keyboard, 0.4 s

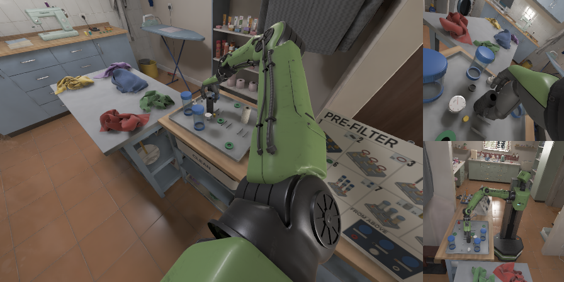R -9 420 680, 0 100 0, -82 0 57, 51, tips 15 14 124, 23 80 125, 6 80 125, -10 40 66. Base. Head -49 48. Camera 514, 0 75 66, 100 0 0

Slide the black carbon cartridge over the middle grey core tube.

> x21 thumb 0 12 0 index 0 -11 0 middle 0 -12 0
